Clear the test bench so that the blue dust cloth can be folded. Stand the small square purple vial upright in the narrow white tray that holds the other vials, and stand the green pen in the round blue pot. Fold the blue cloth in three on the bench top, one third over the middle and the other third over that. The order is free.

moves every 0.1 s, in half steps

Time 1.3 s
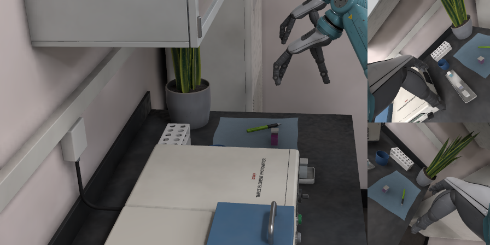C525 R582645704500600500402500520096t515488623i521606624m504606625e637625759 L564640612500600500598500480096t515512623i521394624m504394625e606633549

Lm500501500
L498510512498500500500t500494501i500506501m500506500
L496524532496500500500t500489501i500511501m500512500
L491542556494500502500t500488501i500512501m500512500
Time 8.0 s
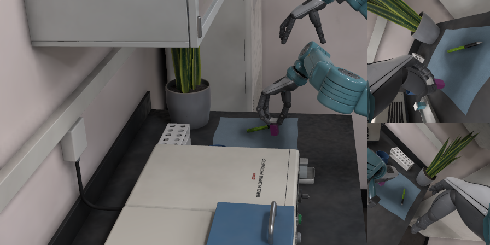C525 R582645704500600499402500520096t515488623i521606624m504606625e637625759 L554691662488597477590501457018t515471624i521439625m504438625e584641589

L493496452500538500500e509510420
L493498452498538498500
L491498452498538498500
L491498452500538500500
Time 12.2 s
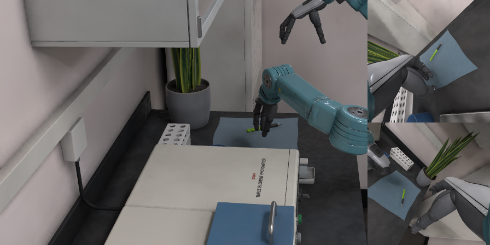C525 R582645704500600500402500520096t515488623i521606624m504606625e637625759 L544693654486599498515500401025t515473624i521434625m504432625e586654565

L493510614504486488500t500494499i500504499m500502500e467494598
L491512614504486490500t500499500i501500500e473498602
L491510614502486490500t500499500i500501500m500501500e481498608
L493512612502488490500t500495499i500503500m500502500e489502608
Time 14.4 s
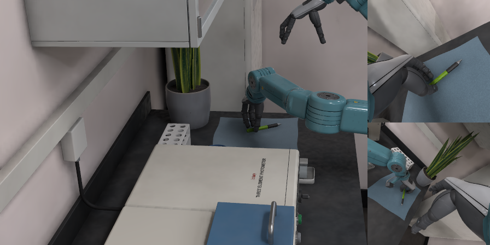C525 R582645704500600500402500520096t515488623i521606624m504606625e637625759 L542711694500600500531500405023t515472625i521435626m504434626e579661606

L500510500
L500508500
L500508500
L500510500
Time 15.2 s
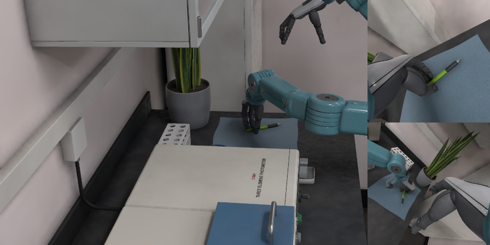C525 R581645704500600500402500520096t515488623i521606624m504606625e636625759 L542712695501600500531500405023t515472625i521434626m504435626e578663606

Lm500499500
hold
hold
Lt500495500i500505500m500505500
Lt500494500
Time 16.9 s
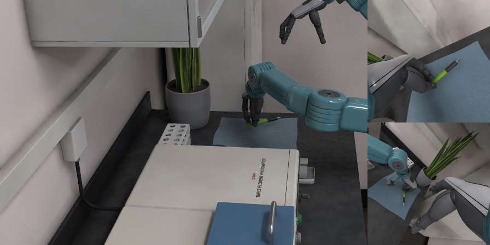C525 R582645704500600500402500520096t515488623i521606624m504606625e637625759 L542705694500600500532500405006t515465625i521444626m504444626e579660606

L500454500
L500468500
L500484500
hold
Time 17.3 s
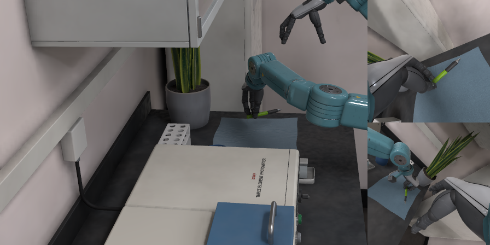C525 R582645704500600500402500520096t515488623i521606624m504606625e637625759 L542699694500600500531500405006t515465625i521444626m504444626e579657607

hold
hold
L494490488496496506500
L488476474490492514500
L480462458486486520500e510448476
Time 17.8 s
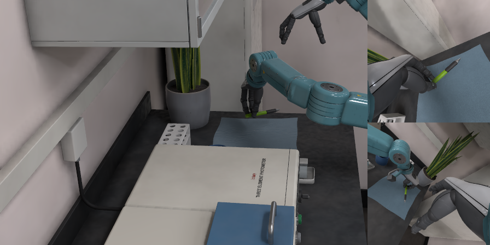C525 R582645704500600500402500520096t515488623i521606624m504606625e637625759 L540697692496600497534498406006t515465625i521444626m504444626e580654605

L477454450482482524500
L473450444480480526500
L475450444478480526500
L473450444478480526500
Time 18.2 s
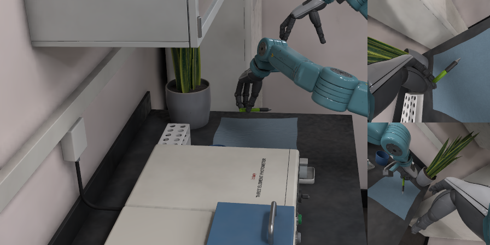C525 R582645704500600500402500520096t515488623i521606624m504606625e637625759 L535687680480596481547493412006t515465625i521444626m504444626e583643601

L473452442478480528500
L471456440478482528500e522454488
L469460436478482526500
L465466430478480526500
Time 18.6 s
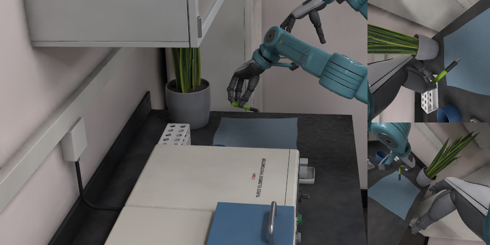C525 R582645704500600500402500520096t515488623i521606624m504606625e637625759 L528677666466586463561490421006t515465625i521444626m504444626e587634598

L459474424480480528500
L457480420480480528500
L457482416478480528500e510484480
L457484416478480526500e510486482
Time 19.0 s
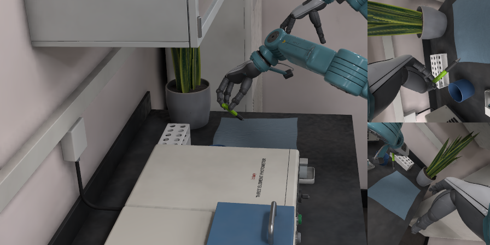C525 R582645704500600500402500520096t515488623i521606624m504606625e637625759 L519672649456571445573493432006t515465625i521444626m504444626e589630594

L455484415478480526500e508492480
L455488415478480526500
L457494420480482526500e490518478
L471522444484486520500
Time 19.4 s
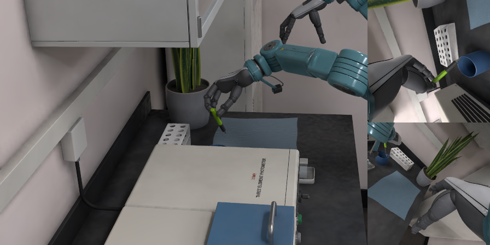C525 R582644704500600500402500520096t515488623i521606624m504606625e637625759 L509668631453553429583498444006t515465625i521444626m504444626e589630590

L482554468490492512500
L496572492494496506500
L504574504
L506568510
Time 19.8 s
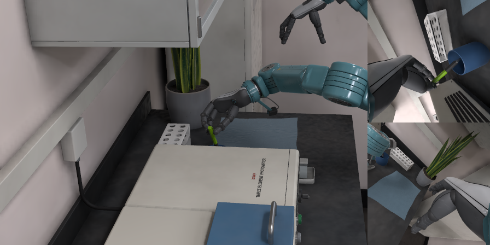C525 R582645704500600500402500520096t515488623i521606624m504606625e637625759 L507681627454547425585500448006t515465625i521444626m504444626e585637590

L504558508
L502542504e492514508
L500530502t500491498i500506499m500503499
L500516500t500497500i500502500m500501500
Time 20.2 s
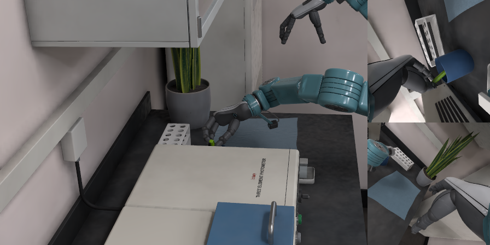C525 R582645704500600500402500520096t515488623i521606624m504606625e637625759 L508690628454547425585500448006t515465625i521444626m504444626e583641591

L500506500t500501500i500499500m500499500
Lt500507500i500493500m500495500
Lt500511500i500489500m500490500
Lt500513500i500486500m500486500
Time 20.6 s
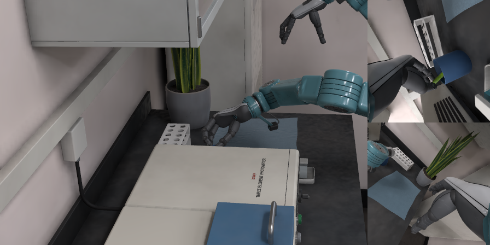C525 R582645704500600500402500520096t515488623i521606624m504606625e637625759 L508691628454547425585500447012t515468625i521440626m504441626e583641591

Lt500511500i500488500m500487500
hold
hold
hold
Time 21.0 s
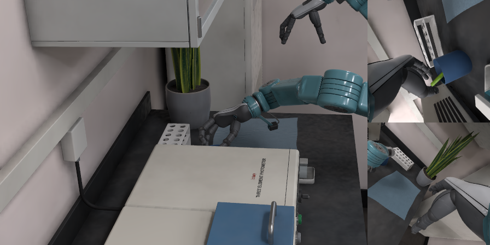C525 R582645704500600500402500520096t515488623i521606624m504606625e637625759 L508691628454547425585500447035t515478625i521429626m504428626e583641591

hold
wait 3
L510486516
L520468530
L522440536
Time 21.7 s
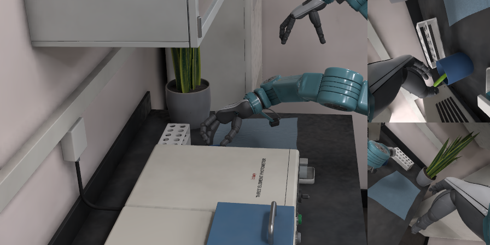C525 R582645704500600500402500520096t515488623i521606624m504606625e637625759 L510688631454547425585500447035t515478625i521429626m504428626e584640593

L522424530502500500500e518462516
L530428530512496496500e520460514
L540448532520492492500e516470510
L546480533528490490500
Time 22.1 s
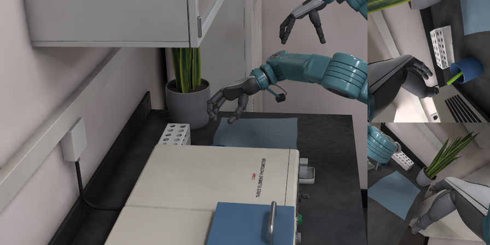C525 R582644704500600500402500520096t515488623i521606624m504606625e637625759 L516675638457554428586502450035t515478625i521429626m504428626e588633596

L550510533532488488500
L552526535532488486500
L552526535532488486500
L554526535534488486500
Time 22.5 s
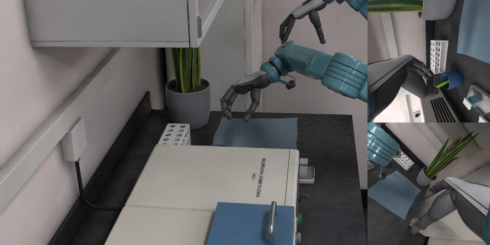C525 R582645704500600500402500520096t515488623i521606624m504606625e637625759 L527679645468573439591505458035t515478625i521429626m504428626e587633595

L552526533534488488500
L552526533532488488500
L554526535532488486500e498504496
L554526535534488486500
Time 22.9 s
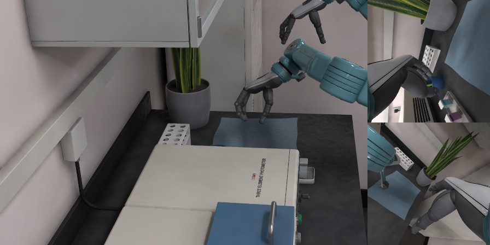C525 R582645704500600500402500520096t515488623i521606624m504606625e637625759 L539685653480588456594506467035t515478625i521429626m504428626e586635594

L552526533534488486500
L552528533534488486500
L552530533534488486500
L554530533532488486500
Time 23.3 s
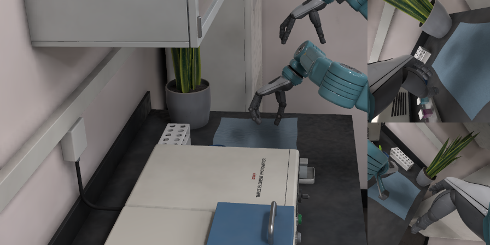C525 R582645704500600500402500520096t515488623i521606624m504606625e637625759 L551691661491597478597504477035t515478625i521429626m504428626e585638592

L556534531532490488500
L556548525528490490500
L554560519522492490500e490526498
L540556510512496494500
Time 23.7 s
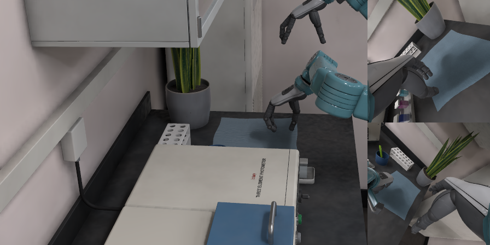C525 R582645704500600500402500520096t515488623i521606624m504606625e637625759 L562701667500600498599500484035t515478625i521429626m504428626e582644591

L526540502
L512522498
L504512498
hold
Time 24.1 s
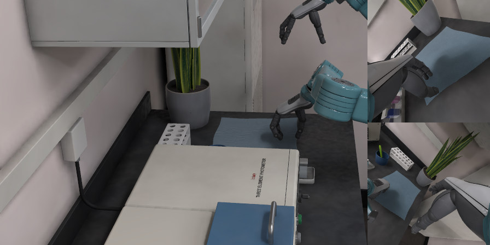C525 R582645704500600500402500520096t515488623i521606624m504606625e637625759 L566707667500600500599500484035t515478625i521429626m504428626e582646591

hold
hold
L502506500
L502516500
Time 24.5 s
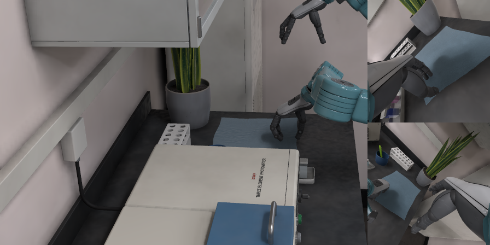C525 R582645704500600500402500520096t515488623i521606624m504606625e637625759 L566708667500600500599500484035t515478625i521429626m504428626e581646591

L502526500500500498500
L502526500
L502522500
L502514500
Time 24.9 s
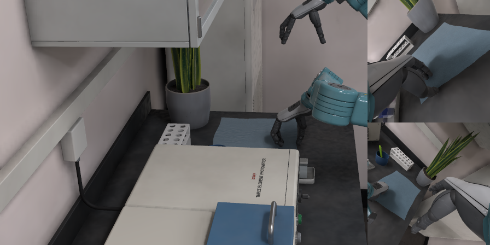C525 R582645704500600500402500520096t515488623i521606624m504606625e637625759 L567712667501600500599499485035t515478625i521429626m504428625e581649592

L502510500
hold
Li500499500
Lm501500500
Lt500496500i500501500m500501500
L502506500t501492498i500504499m500502499
